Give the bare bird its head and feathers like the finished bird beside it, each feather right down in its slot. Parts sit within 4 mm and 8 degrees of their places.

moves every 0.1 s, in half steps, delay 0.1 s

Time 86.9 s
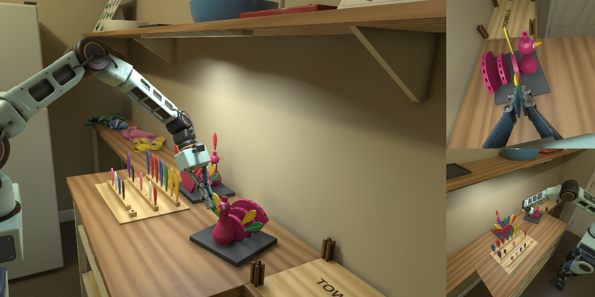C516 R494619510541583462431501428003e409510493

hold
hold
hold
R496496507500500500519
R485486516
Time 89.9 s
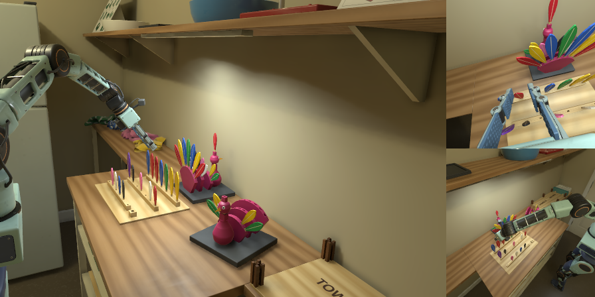C516 R427600606552580530551499414039e378513502

R495510508
R497506505
hold
hold
hold
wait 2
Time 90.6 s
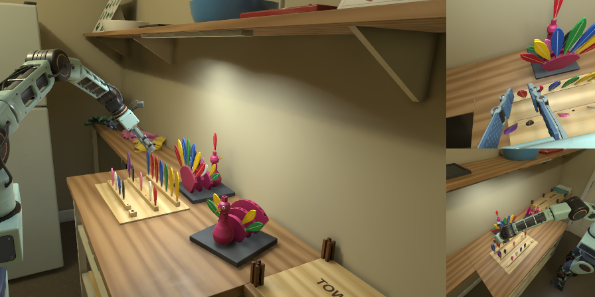C516 R426602608551580531551500414039e378517504

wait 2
R501522503
R501544506
R501558506
R501554503
R501542498
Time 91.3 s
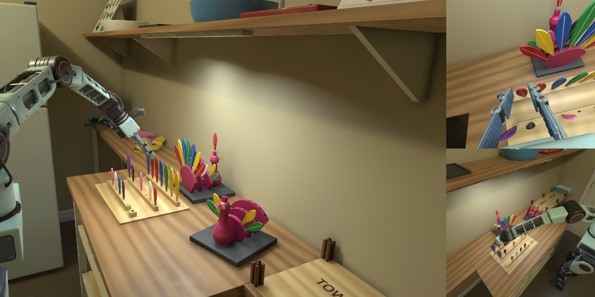C516 R426612609551580530551500414039e377523507

R500524500
R500512500
hold
hold
R500498500501500503461
hold
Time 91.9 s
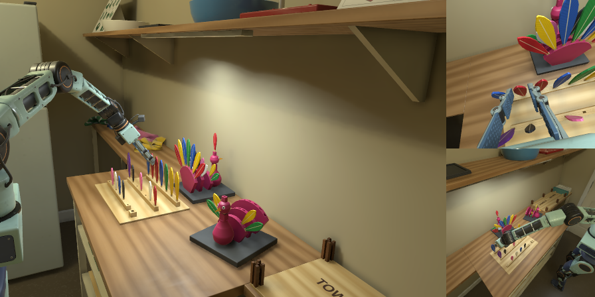C516 R426616609551580531551500414039e377525507

R500500500500500500500
hold
R500500500
R500492500
R500482500
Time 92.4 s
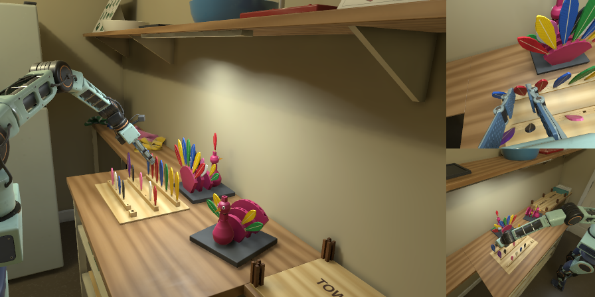C516 R426615609551580531551500414030e378525507

R500468500
R504458501
R525446509
R547438512502500501500
R567446482504498505500e548450474
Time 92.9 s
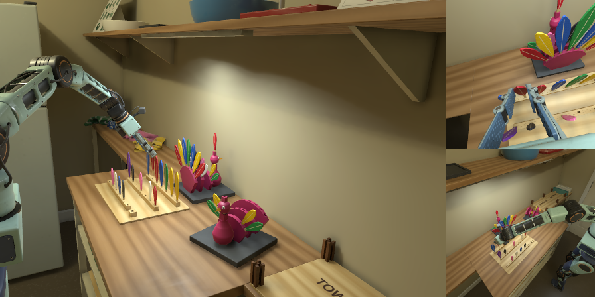C516 R428606609551580531551500414030e379521506

R572460444507496504500e546410451
R570470422508496505500e539400440
R565476411509496508500
R562482409508496510500
R564484406509496508500
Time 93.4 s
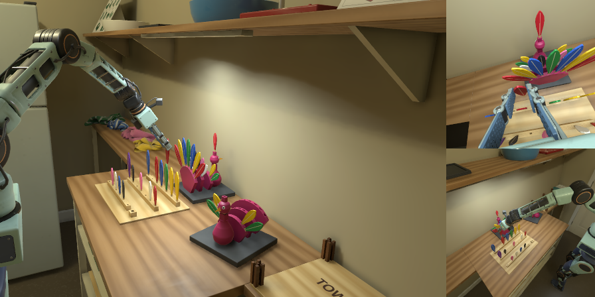C516 R446595595546580538554509416030e390501493

R559486410511496509500
R560486408511496512500
R562488409511494512500
R566490410511494512500
R563494415511494512500
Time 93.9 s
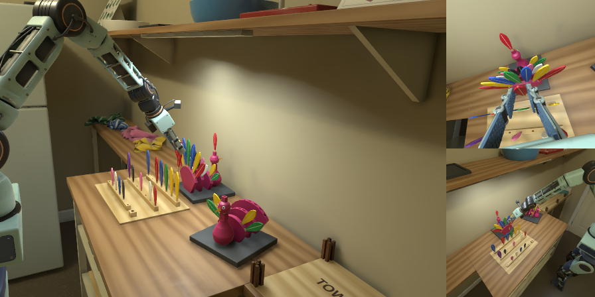C516 R463591570537579548556522420030e403485472

R562496419512494510500e587494404
R566498421512496510500e586506401
R569502423512496510500e591518394
R574506424512494510500e593534387
R578508424512494510500e593552379
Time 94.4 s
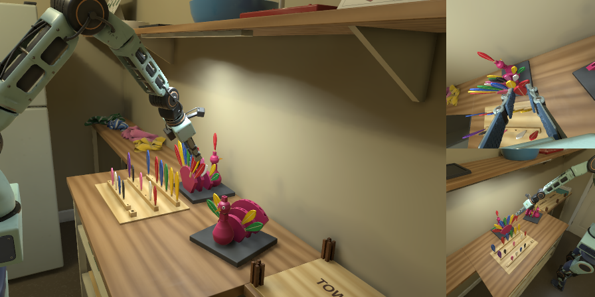C516 R480591547527576558557536426030e426484446

R583510425511494509500
R587512425512494508500
R578514439510496507500
R560516456507498504500
R535512475503500502500
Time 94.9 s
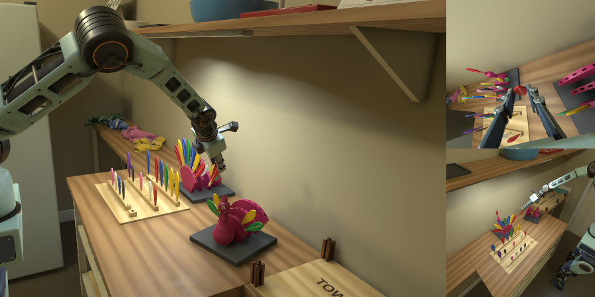C516 R501594527518572567557548433030e446500416

hold
R501502498
R500502500
hold
B500497500
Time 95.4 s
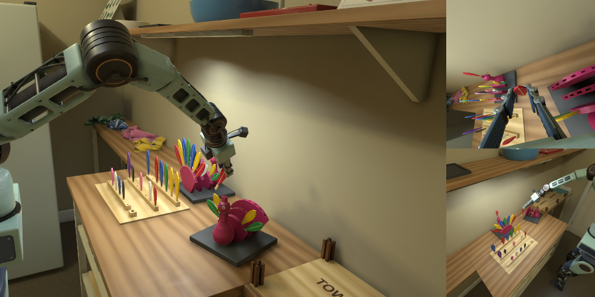C516 R505595524517571568556550434030e449505413

B500490500
B500483500
B501479500
B501481500
B500488500
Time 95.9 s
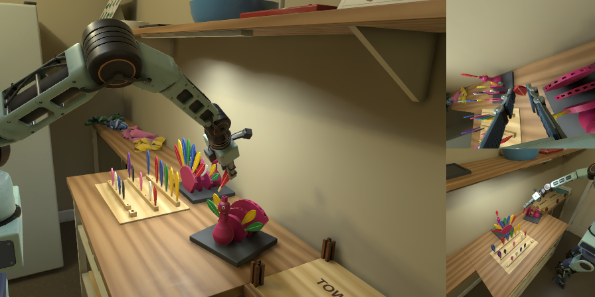C516 R509595519517571568556550434030e452505407

hold
hold
hold
hold
hold
